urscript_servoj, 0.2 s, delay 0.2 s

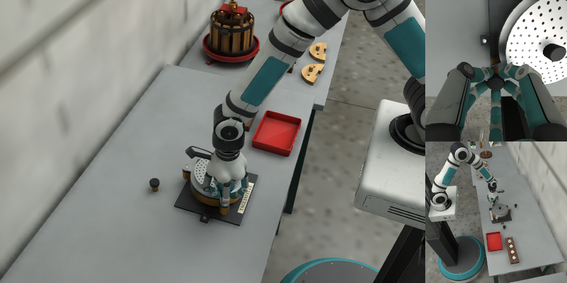R joints -23 34 119 0 27 163, 474 173 113, 0 0 -100, -77 -64 1, 26, tips 0 -22 146, 20 -7 147, 12 16 146, -13 16 146, -20 -7 147. Torso joints 833. Base. Camera 230 870 1010, 27 -67 -69, -92 -39 2
servoj([-0.3941, 0.6014, 2.0754, -0.0028, 0.4681, 2.8448])
rq_move(213)
set_thumb([0.000, -0.022, 0.146])
set_index([0.020, -0.007, 0.147])
set_middle([0.012, 0.016, 0.146])
set_ring([-0.013, 0.016, 0.146])
set_little([-0.020, -0.007, 0.147])
set_torso([0.833])
set_base([0.000, 0.000, 0.0000])

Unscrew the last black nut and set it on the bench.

servoj([-0.3943, 0.5991, 2.0788, -0.0021, 0.4629, 2.0227])
rq_move(241)
set_thumb([0.000, -0.001, 0.134])
set_index([-0.007, 0.002, 0.128])
set_middle([-0.004, -0.006, 0.128])
set_ring([0.003, -0.005, 0.129])
set_little([0.007, 0.002, 0.128])
